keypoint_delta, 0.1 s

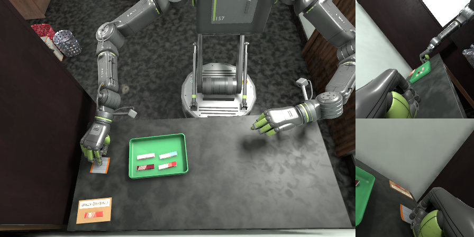R -339 723 204, -15 80 -59, -21 -61 -77, 0, tips 21 44 80, 17 52 126, 6 43 74, -10 40 66, -22 39 60. L 203 687 296, -58 80 -12, 79 60 16, 0, tips 21 -44 80, 18 -47 124, 6 -43 74, -10 -40 67, -22 -39 60. Base. Camera 1512, -8 89 45, 100 9 0

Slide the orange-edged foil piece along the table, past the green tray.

R507502534501501501501501501t501500500i501496499m500500500r500500500l500500500 L500500500t500499500i499500500m500500500r500500500l500500500 B500500500
